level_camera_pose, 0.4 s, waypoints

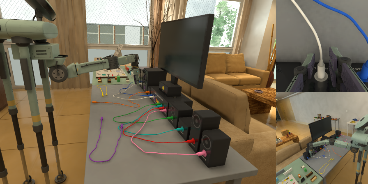R 10 433 1577, 16 99 4, -25 0 97, 27. Base. Camera 487, 1 32 95, 100 -4 0
R502608644516599504475500597027 B500500500

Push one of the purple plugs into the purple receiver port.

R500602639515599505472500596027
